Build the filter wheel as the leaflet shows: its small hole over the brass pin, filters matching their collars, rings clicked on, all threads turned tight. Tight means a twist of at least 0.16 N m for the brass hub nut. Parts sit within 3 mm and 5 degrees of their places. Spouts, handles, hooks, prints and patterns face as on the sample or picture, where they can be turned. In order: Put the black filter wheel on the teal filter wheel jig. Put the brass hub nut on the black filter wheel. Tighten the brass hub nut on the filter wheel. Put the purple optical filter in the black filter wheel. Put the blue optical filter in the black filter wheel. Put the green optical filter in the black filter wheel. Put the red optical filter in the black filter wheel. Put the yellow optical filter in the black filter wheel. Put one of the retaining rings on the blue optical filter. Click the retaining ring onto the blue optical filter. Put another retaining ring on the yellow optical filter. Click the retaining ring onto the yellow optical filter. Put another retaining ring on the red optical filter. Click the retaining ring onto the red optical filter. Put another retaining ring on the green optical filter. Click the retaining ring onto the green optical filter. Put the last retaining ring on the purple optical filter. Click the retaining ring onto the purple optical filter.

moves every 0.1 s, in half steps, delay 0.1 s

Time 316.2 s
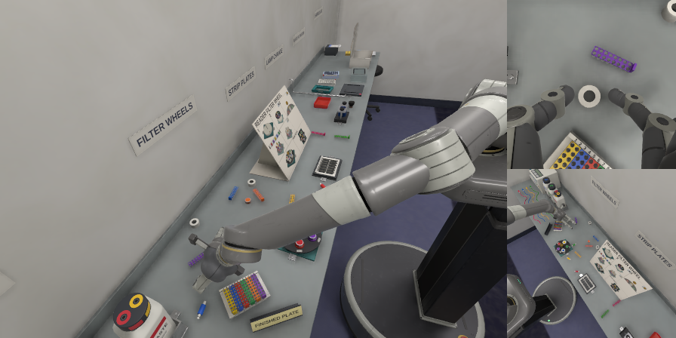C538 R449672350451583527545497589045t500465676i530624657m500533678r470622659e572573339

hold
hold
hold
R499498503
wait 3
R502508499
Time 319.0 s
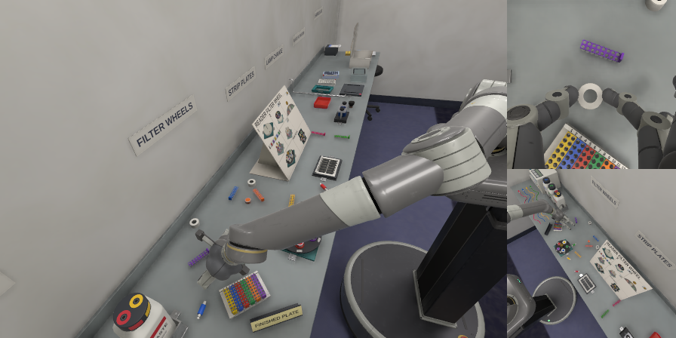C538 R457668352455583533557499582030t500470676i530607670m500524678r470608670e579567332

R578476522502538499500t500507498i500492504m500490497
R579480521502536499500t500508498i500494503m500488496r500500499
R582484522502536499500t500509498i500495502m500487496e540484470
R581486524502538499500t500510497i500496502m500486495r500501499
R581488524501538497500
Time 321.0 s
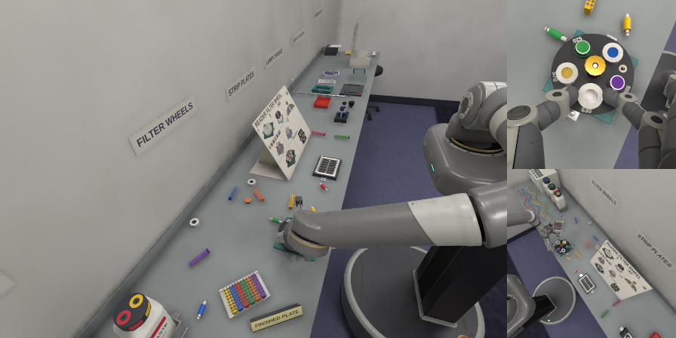C538 R522666370503583556600497499031t500471676i530599675m500525678r470605672e608568312

R502500499
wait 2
R500500500
Ri500501499r500501499
hold
R498504501
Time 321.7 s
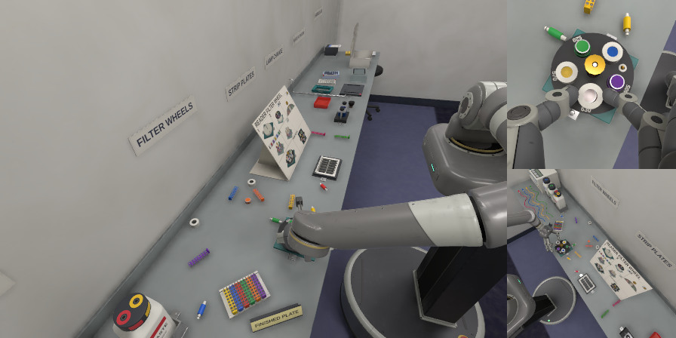C538 R522666369503583556600497499031t500471676i530602673m500525678r470610669e608568312

R499510503501500502500
R499514503
R498516501
R498514501
R500512500
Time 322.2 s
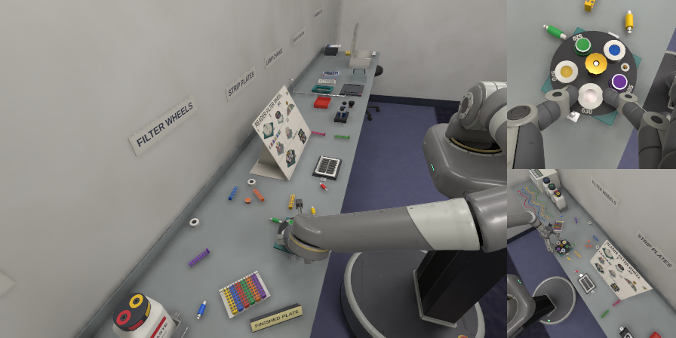C538 R521669370502583556600498499031t500471676i530602672m500525678r470608670e607571312

R502510499
R500510500
R500508500
R501506502
R501504502
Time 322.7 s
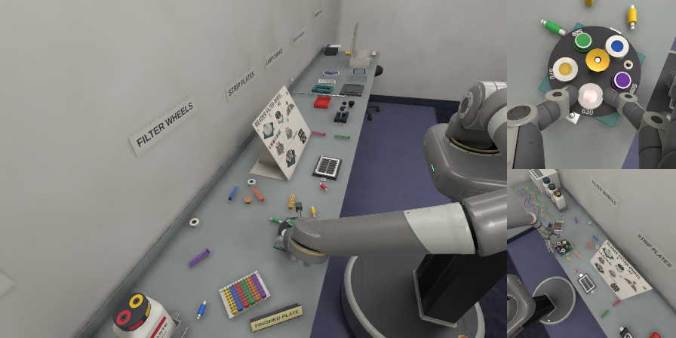C538 R521672370502583556600498499031t500471676i530602672m500525678r470608670e607572312

hold
R500502500t500505499i500499501m500492498
Rt500506498i500496502m500490497r500502498
Rt500507498i500495503m500489497r500501499
Rt500504499i500498501m500494499
R500500500t500499500i500503498m500500501r500503498
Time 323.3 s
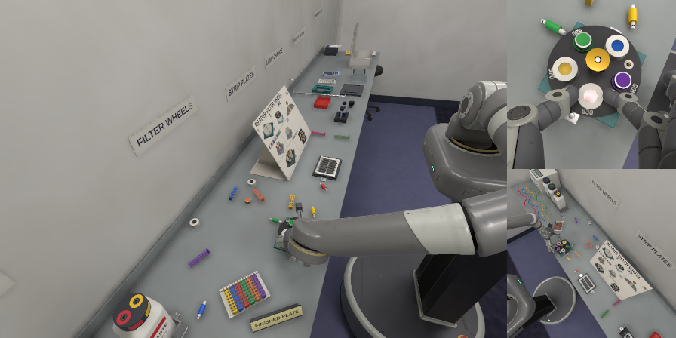C538 R521672370502583556600498499030t500471676i530599675m500525678r470604673e607573312

Rt500498500m500502500
R500498500t500497500m500502499
R500492500t500496500m500503499
R500480500m500503500
R500478500t500509500i500522485m500491500r500520484
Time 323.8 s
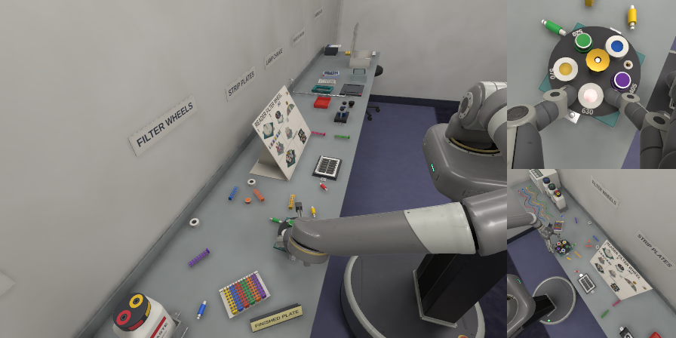C538 R521670370502583556600498499038t500467676i530602672m500528678r470605672e607571312

R500484500t500512500m500489500
R500490500t500512500m500488500
R500494500t500511500i500506495m500495500
Rt500505500m500495500r500507494
R501498502t500502500m500499500
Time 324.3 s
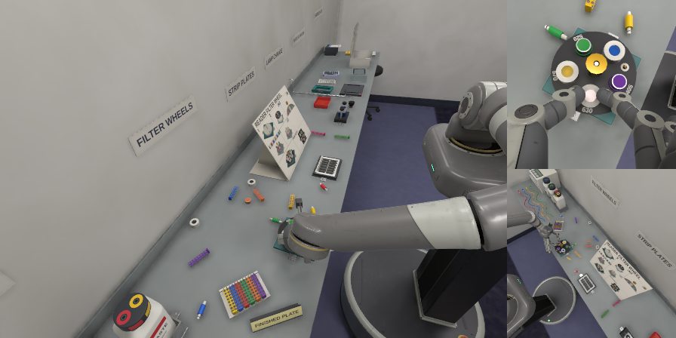C538 R521667369502583556600498499011t500482676i530625657m500516678r470620661e608570312

Rt500510496i500497503m500483493r500503497
Rt500502500i500499500m500499500r500503497
Rt500507498i500498501m500491497r500501499
R500502500t500498502i500502498m500506503r500505496
Rt500498501i500503497
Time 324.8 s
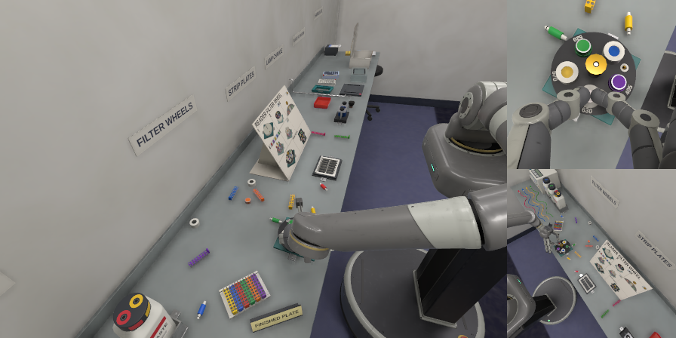C538 R521667370502583556600498499000t500487675i530619662m500508676r470622660e608570312

R500502500i500503497r500503497
R500504500i500505496
R500506500i500505496
R500508500
R500514500i500503497m500501500
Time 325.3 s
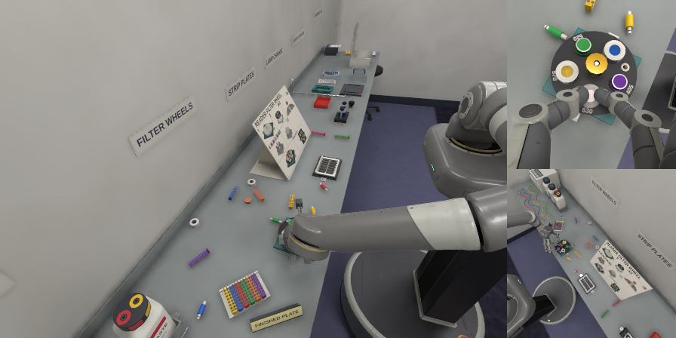C538 R521668370502583556600498499005t500485675i530623658m500514678r470624657e608570312

R500522500t500499501
R501530502t500498501e501526497
R503538501t500497502e502534496
R504544500m500499501e501536497
R504546500t500495503e499534498
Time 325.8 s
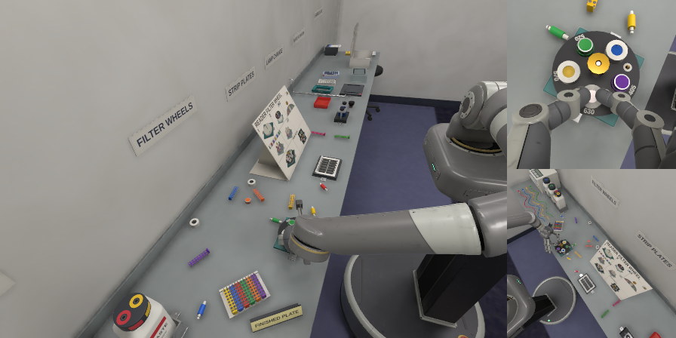C538 R521669370500582557600500500005t500487674i530624657m500516677r470624657e609574311

Re496526500
Rt500494504
Rm500497502
Rt500493504
R504536500
R503518501t500492504
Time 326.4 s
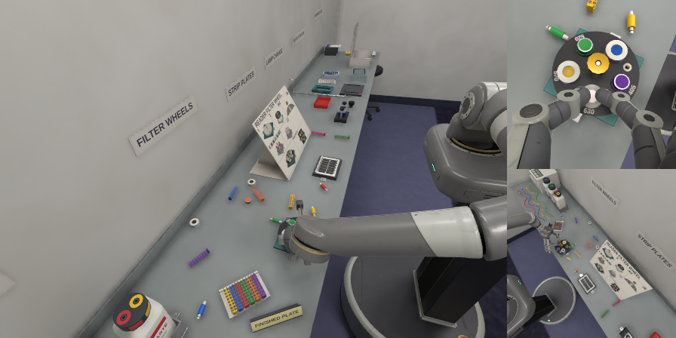C538 R521669370500582557600500499005t500486675i530624657m500514678r470624657e609575311

R497494511t500492504m500498501
R489466528498502497500
R475448554499506498500t500490501m500508500
R466458573497508499500t500487498m500517499
R459476585500508500500t500487498m500519499
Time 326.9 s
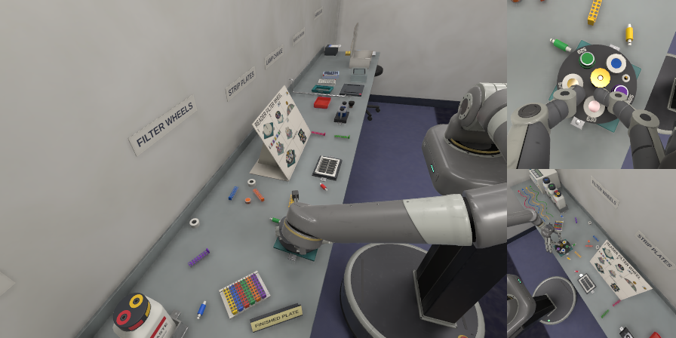C538 R517661378504583556600498496017t500476678i530625657m500516679r470624657e602569315

R456488589500508500500
R456492589500508500500t500495499
R458496590500508500500
R456500589501508502500
R456502589501508502500
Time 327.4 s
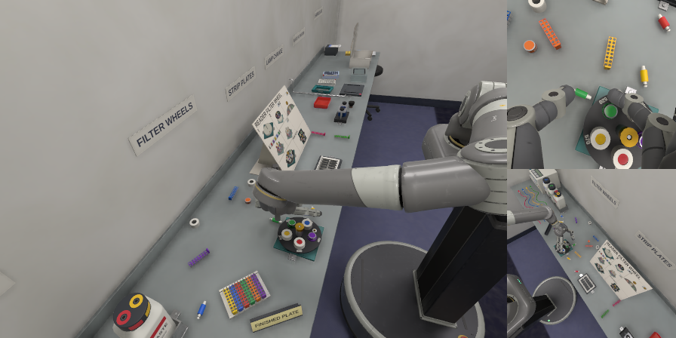C538 R506658403509583555599497488044t500465676i530625657m500533678r470624657e583570328

R456504589500508500500
R456508591498508501500
R456510591499508503500
R456512589501508502500
R457516586501506502500
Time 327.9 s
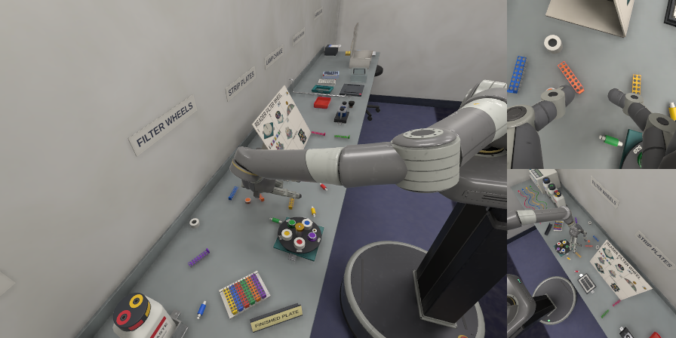C538 R493660428514583554598497479045t500465676i530625657m500533678r470624657e566576348

R458522588499506503500
R459528585499508503500
R462534578501506502500
R470536561501504502500
R480536536
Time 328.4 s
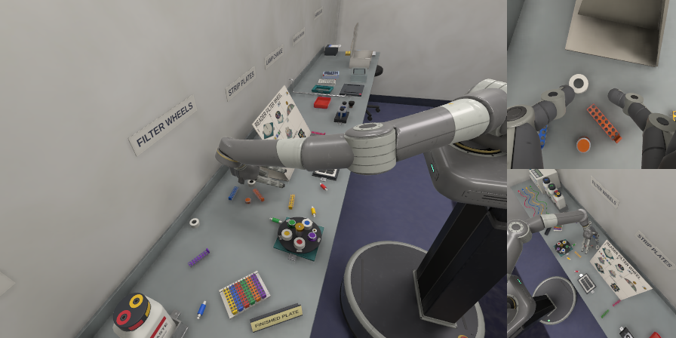C538 R482667451518583554596497472045t500465676i530625657m500533678r470624657e554585372

R491528515499500503500
hold
R500502500
R500500500500500500500
R500500500
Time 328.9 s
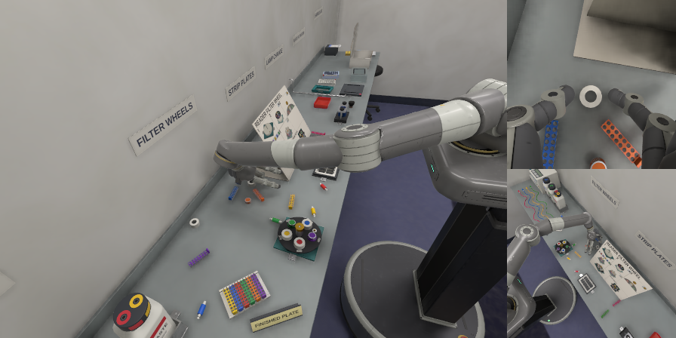C538 R481672454517583553596498472045t500465676i530625657m500533678r470624657e554588375

hold
R502502499
R501510497
R501516497
R500518500
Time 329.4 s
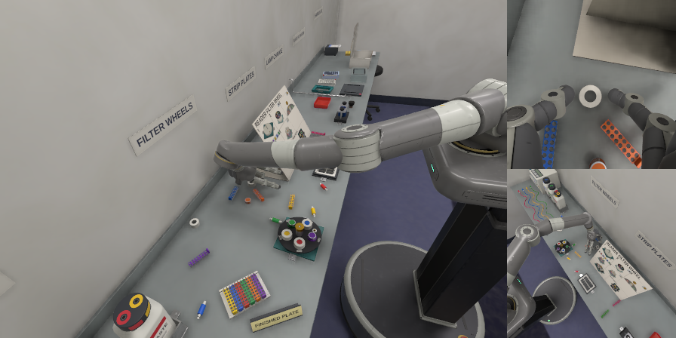C538 R481674454518583553596498472045t500465676i530625657m500533678r470624657e554589375

R500518500
R500518500
R501516502t500505500m500495500
R501512502
R500506500t500505500m500495500
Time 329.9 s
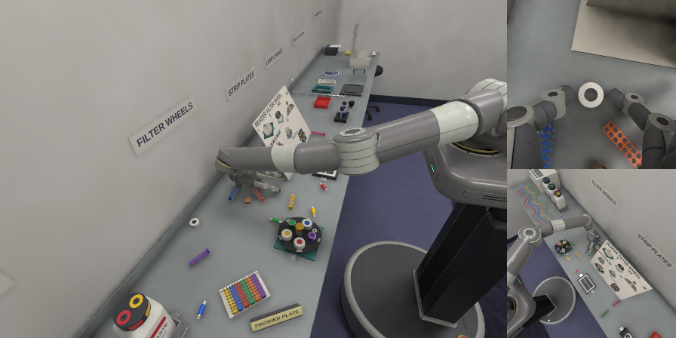C538 R481678454518583553596498472040t500467676i530625657m500531678r470624657e554592376

Rt500505500m500495500
R502504499499500498500t500505500m500495500
Rt500505500m500495500
Rt500503499i500499501m500496499r500499501
Rt500506498i500495505m500491497r500495505
Rt500510497i500493506m500485495r500493506
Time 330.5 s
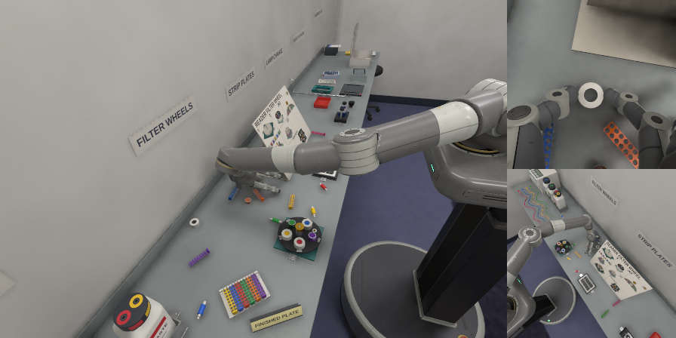C538 R481678454517583553596498472032t500470676i530623658m500525678r470623658e554592376

R503492498t500510497i500493506m500486495r500493506
R506470494499498498500t500511497i500492506m500486495r500492506
R512450478500490500500t500510497i500492506m500488496r500492506
R527448452500480500500t500507498i500492506m500493498r500492506
R541452430500474500500i500492505r500492505
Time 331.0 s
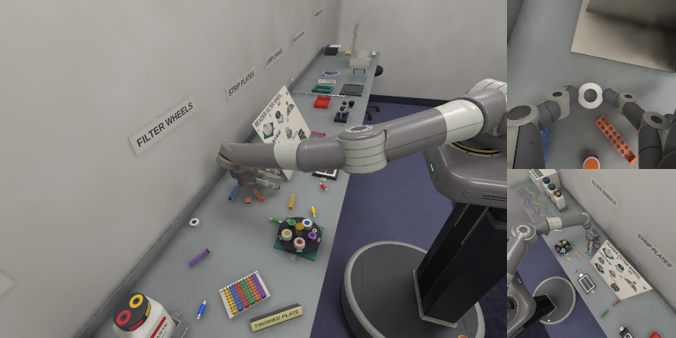C538 R484670449513583554598498480031t500471676i530611668m500525678r470611668e557583365

R549460417502472499500m500491497
R557470410501470497500t500508498m500489497
R559476406501468497500t500509497i500495503m500487496r500495503
R557480407502470499500t500510497i500494503m500486496r500494503
R557486407500470500500t500511497m500485495
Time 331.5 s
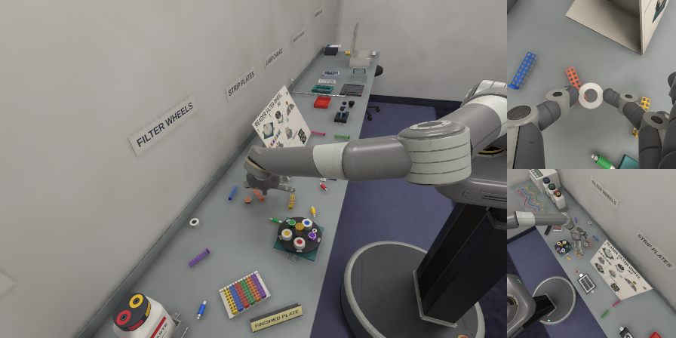C538 R498661424496583556600498509030t500471676i530602673m500525678r470602673e577566335

R557492407499470498500t500510497i500496502r500496502
R559496409501470497500i500496502r500496502
R557502410502470499500
R553510412500472500500
R547518424499476498500t500507498i500498501m500489497r500498501
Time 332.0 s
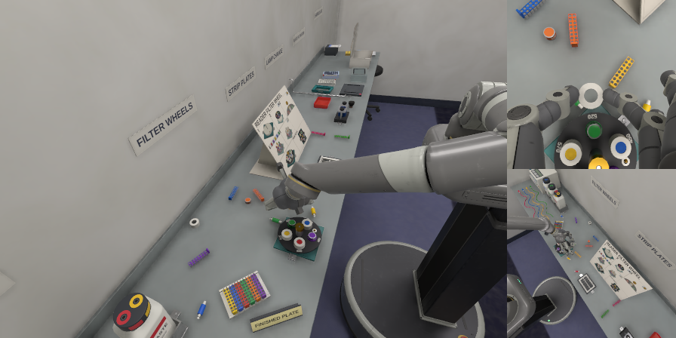C538 R514661398480583552592498538030t500471676i530597676m500525678r470596676e601554319

R534526448499484498500t500504499i500499500m500493498r500499500
R517526471499492498500i500502499r500502499
R505514490500496500500i500504498r500504497
R501504497t500505499i500505497r500505497
hold
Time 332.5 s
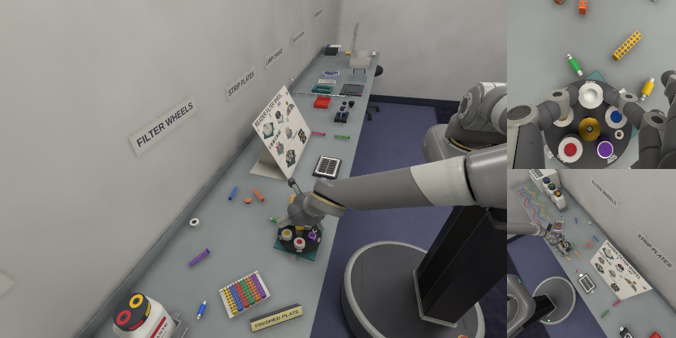C538 R518666390476583551589498546031t500471676i530599674m500525678r470599674e607554316

hold
R499508503i500502499r500502499
R501516502
R500516500
R500514500499500498500
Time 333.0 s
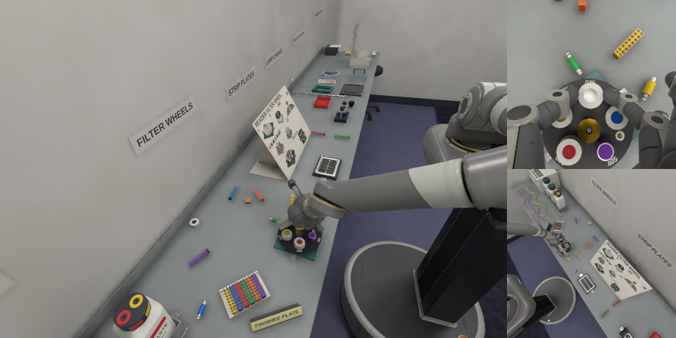C538 R518669390476583551589498546031t500471676i530602673m500525678r470601673e606555316

R500512500
R500512500
R500510500
R501508502
R501506502
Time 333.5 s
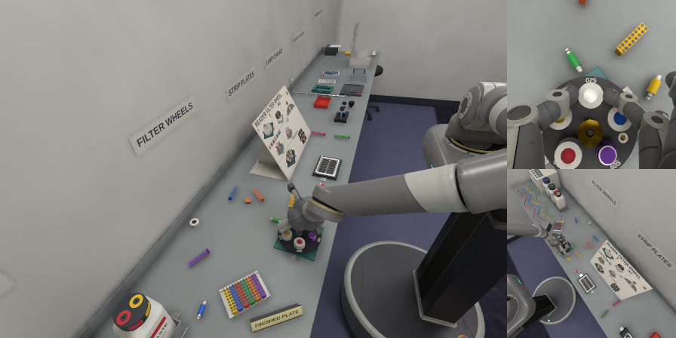C538 R518672390476583550589497546031t500471676i530602673m500525678r470601673e605557316

R500506500
Rt500506498
Rt500507498i500498501m500491497r500498501
Rt500507498i500496502m500489497r500496502
Rt500508498i500495503m500487496r500495503
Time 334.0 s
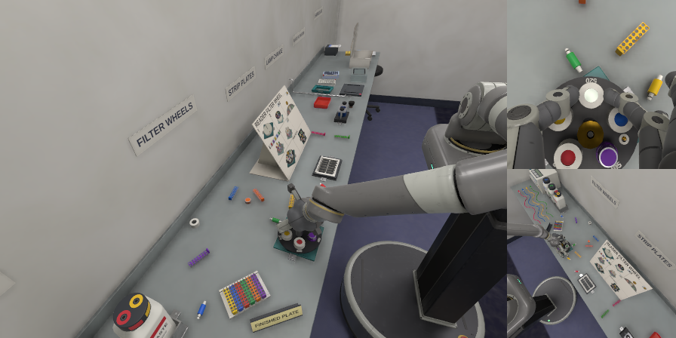C538 R518672390476583550589498546030t500472675i530600673m500526678r470600673e605557316

Rt500506498i500497502m500490497r500497502
Rt500502499i500501499m500497499r500501499
R502500499t500499500i500503498m500501500r500503498
Rt500498500m500502500
R502498499t500496500m500503500
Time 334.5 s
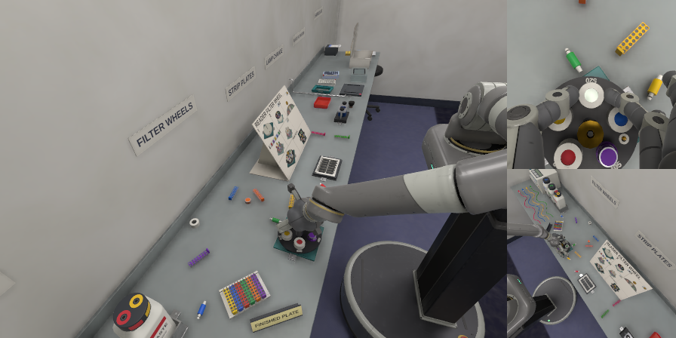C538 R518672390476583550589497546033t500471675i530600674m500527678r470600674e605557316

R501488502t500496500m500503500
R501478502t500499500i500525483m500496500r500525483
R500480500t500499500m500488500
R500486500i500518487m500488500
R500492500m500496500r500506495
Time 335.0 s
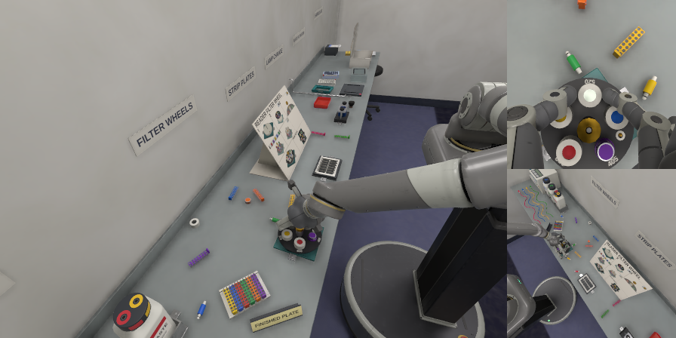C538 R519668390476583550589497546029t500468675i530623658m500520678r470623658e606555316

R500496500t500510498i500499501m500491496r500499501
Rt500502500i500500499m500496500r500501500
Rt500509501i500501499
Rt500509501m500499502
Rt500511501
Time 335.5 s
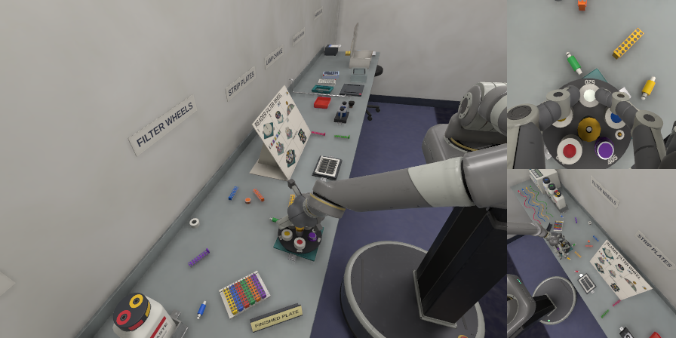C538 R519667390476583550589497546015t500476676i530625656m500515678r470625657e607554316

Rt500507497i500498502m500487495r500498502
R500502500t500516493i500493506m500472486r500495504
Rt500502499i500499500m500498499r500499500
R500502500t500502500i500492506m500502501r500495504
R500504500t500498502i500504497m500511504r500504497
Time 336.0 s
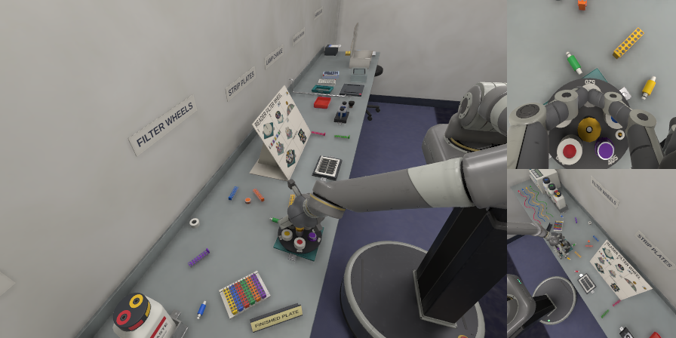C538 R518668390476583550589497546000t500484674i530620660m500506675r470621660e606555316

R500506500t500499501i500504497m500503502r500503498
R500510500t500500502m500506503r500503497
R501518502m500504501
R501526502i500501499m500505502r500501499
R502534503t500498502m500505501r500505496
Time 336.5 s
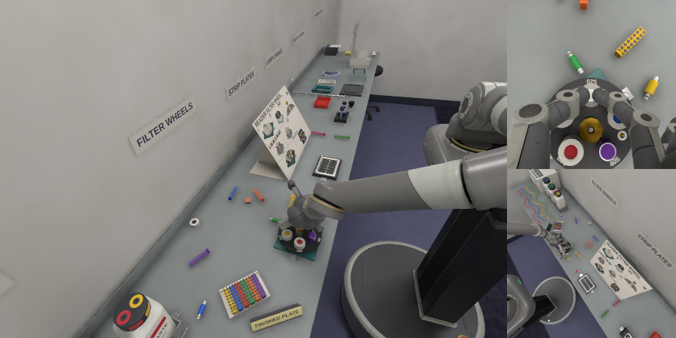C538 R518669390475583550588499547002t500487674i530624657m500512677r470621660e606556316

R505540504501502497500r500505496
R508546505t500495504m500504502r500502498
Rt500493505
Rt500495503i500499501m500498499
R510544505t500498501i500495505m500493497r500498501
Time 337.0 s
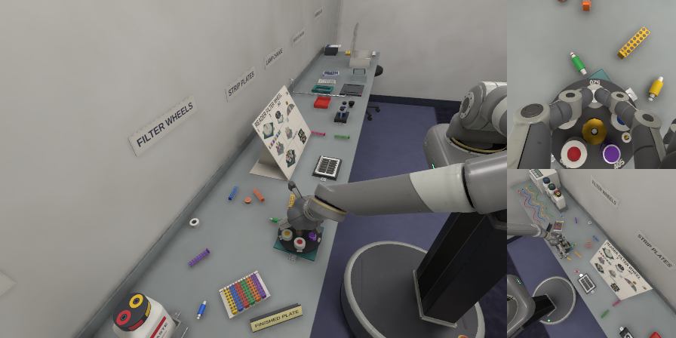C538 R517669390473582550589501547001t500490673i530625657m500514678r470623659e607557315

Rt500499501i500493506m500492497r500494505
R512540504t500500502i500493506m500491497r500492506
R513520506t500503501i500492506m500488495r500494504
R509498506t500505500i500492506m500487494r500496503
R482476509503496493500t500505500i500492506m500489495r500499500
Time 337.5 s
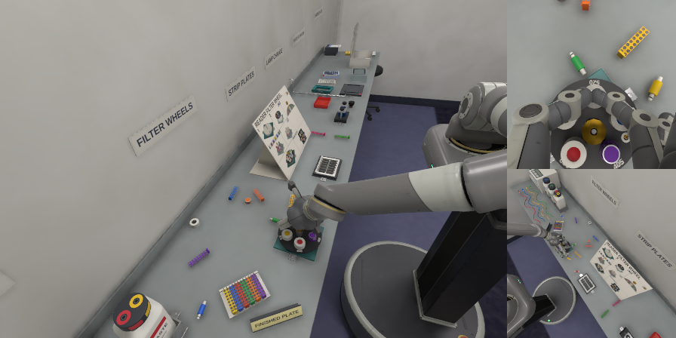C538 R518669390475583550589499546000t500489672i530614666m500508676r470608670e607556316

R448456511506490499500t500489503i500511491m500511502r500515488
R419462513508486502500t500481503i500511491m500519502
R403480514509482504500t500476503m500523502r500514489
R398492514510480505500i500505495m500517501r500509493
R398496514509482506500t500490500i500503497r500507494
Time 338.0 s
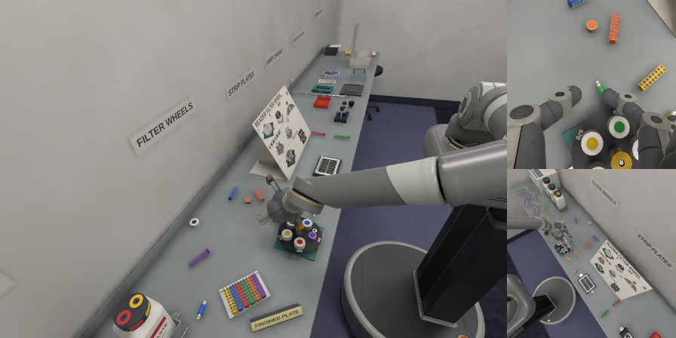C538 R495661394467578552581496558037t500469676i530622659m500530678r470619662e597559320

R398500514509480506500
R395504514510480508500r500503497
R396506515508480509500
R398508514508480509500
R398510514508480509500
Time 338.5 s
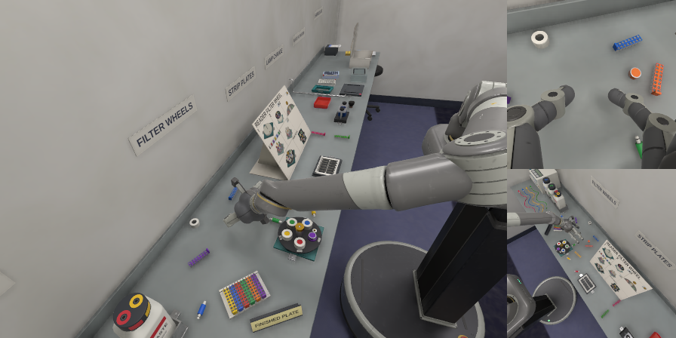C538 R467662398453572552570494571045t500465676i530624657m500533678r470624657e582570329

R398512514506478510500
R398516514506478510500
R399520516506480510500
R403526514506480510500
R411530513504480510500
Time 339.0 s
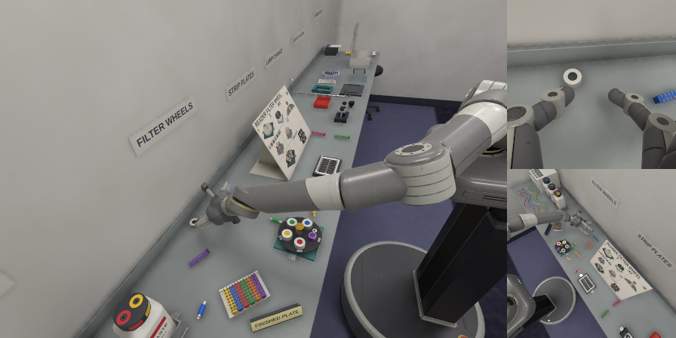C538 R438667402439564547556493582045t500465676i530624657m500533678r470625657e568585344

R435530510503486508500
R461528506501492506500
R481518500
hold
R499500498
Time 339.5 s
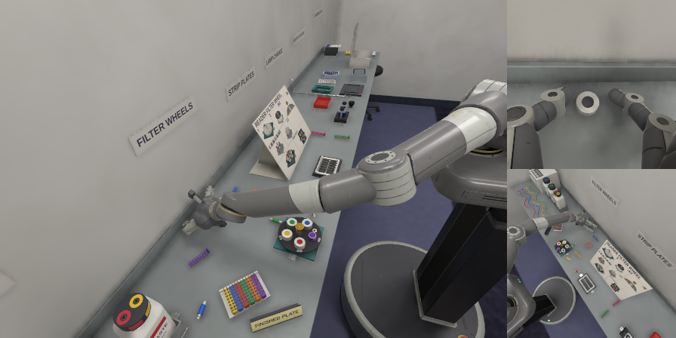C538 R428673403434561544551494586045t500465676i530624657m500533678r470625657e563594353

hold
R502502499
R503506498
R503512498498500501500
R503518498
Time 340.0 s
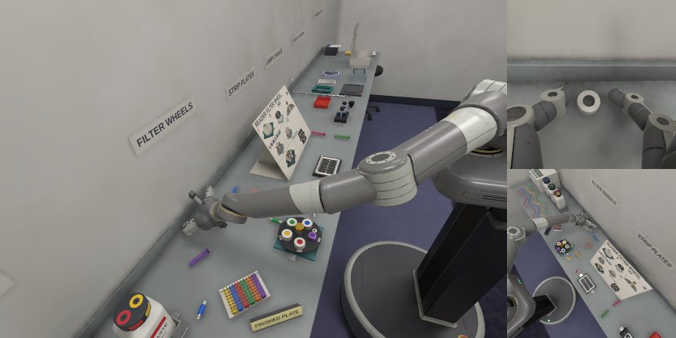C538 R428674403433561543551494586045t500465676i530624657m500533678r470625657e563594353

R502520499
R500518500
R500514500t500504500m500495500
R501512502t500505500
R500508500m500495500
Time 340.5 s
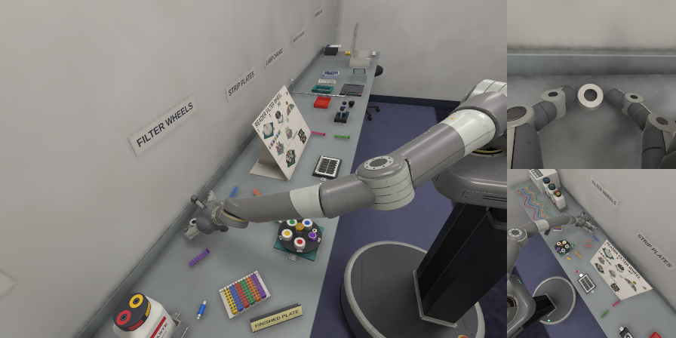C538 R429679403433561543551495586039t500467676i530624657m500530678r470625657e564598353

R500504500t500505500m500495500
Rt500505500m500495500
Rm500495500
Rt500502500m500497499
Rt500505498i500497503m500491497r500495504
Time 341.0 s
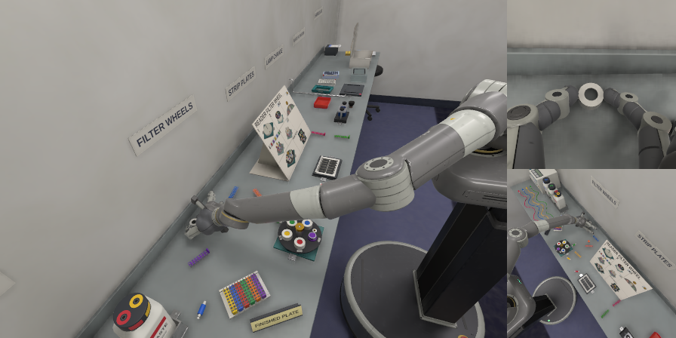C538 R428679402433561543551495586032t500470676i530624657m500526679r470625657e564598353

Rt500509497i500494505m500486495r500493506
R499502503t500510497i500493506m500486495r500493506
R501482502t500510497i500492506m500485495r500492506
R507458500i500492506r500492506
R529438494500498500500i500492505r500492506
